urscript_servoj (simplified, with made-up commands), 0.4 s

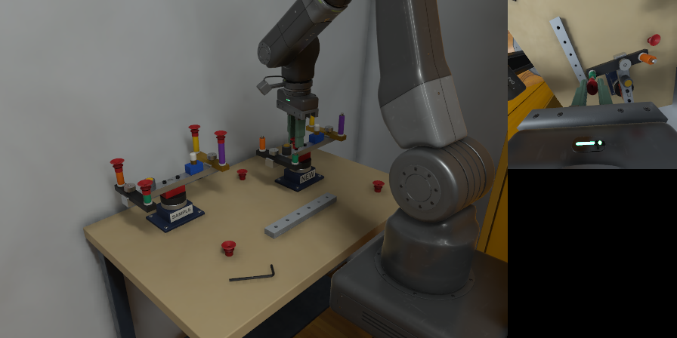R joints 8 29 100 0 51 98, 463 -121 981, 0 0 -100, 96 -27 0, 19. Torso joints 487. Base. Camera -165 622 1380, 65 -62 -44, -70 -72 -2
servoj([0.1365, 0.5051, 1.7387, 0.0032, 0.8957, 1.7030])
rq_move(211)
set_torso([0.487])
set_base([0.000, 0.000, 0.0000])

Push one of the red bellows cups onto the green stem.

servoj([0.1311, 0.5240, 1.7652, -0.0067, 0.8291, 1.7148])
rq_move(254)
